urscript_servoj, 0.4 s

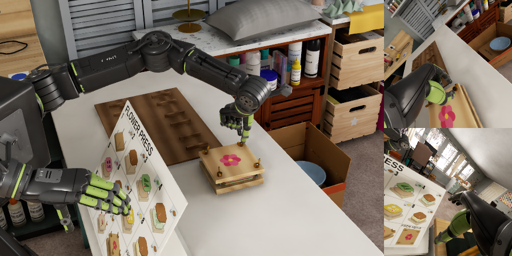R joints 139 58 -115 129 72 -43 57, 451 -118 267, 36 21 -91, 78 46 42, 96, tips 15 -12 123, 21 106 124, 4 107 125, -13 107 122, -28 105 102. L joints 109 43 -124 60 91 -111 145, 497 475 88, 0 0 -100, 73 -69 0, 9, tips 16 -30 124, 21 -64 126, 7 -44 74, -10 -40 66, -21 -39 59. Torso joints 305. Base. Camera 918 -630 870, -39 75 -54, 90 44 -4
servoj([2.4218, 1.0187, -2.0010, 2.2588, 1.2604, -0.7508, 0.9913]) # right
rq_move(0) # right
set_thumb([0.015, -0.012, 0.123]) # right
set_index([0.021, 0.106, 0.124]) # right
set_middle([0.004, 0.107, 0.125]) # right
set_ring([-0.013, 0.107, 0.122]) # right
set_little([-0.028, 0.105, 0.102]) # right
servoj([1.8939, 0.7589, -2.1563, 1.0460, 1.5952, -1.9295, 2.5350]) # left
rq_move(230) # left
set_thumb([0.016, -0.030, 0.124]) # left
set_index([0.021, -0.064, 0.126]) # left
set_middle([0.007, -0.044, 0.074]) # left
set_ring([-0.010, -0.040, 0.066]) # left
set_little([-0.021, -0.039, 0.059]) # left
set_torso([0.305])
set_base([0.000, 0.000, 0.0000])

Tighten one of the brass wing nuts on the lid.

set_thumb([0.014, -0.012, 0.123]) # right
set_middle([0.004, 0.106, 0.125]) # right
set_little([-0.029, 0.105, 0.102]) # right
servoj([1.9740, 0.8115, -2.1472, 1.2729, 1.4923, -1.8920, 2.4096]) # left
rq_move(229) # left
set_thumb([0.016, -0.029, 0.124]) # left
set_index([0.015, -0.064, 0.126]) # left
set_ring([-0.010, -0.040, 0.065]) # left
set_little([-0.021, -0.039, 0.060]) # left
set_base([0.000, 0.000, 0.0001])
